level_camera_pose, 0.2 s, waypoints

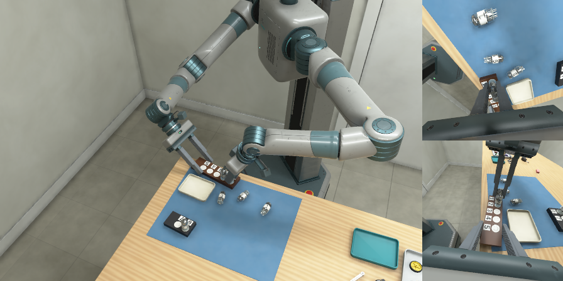R -71 1018 904, 61 67 -43, -57 0 -82, 54. L 26 997 824, -26 93 25, -69 0 -72, 21. Camera 1891, -3 70 71, 100 5 0
R482755476561567457443500418054 L506749456474593525431500428021

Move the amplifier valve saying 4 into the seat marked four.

R482755476561567457443500418042 L506748456474593525431500428015
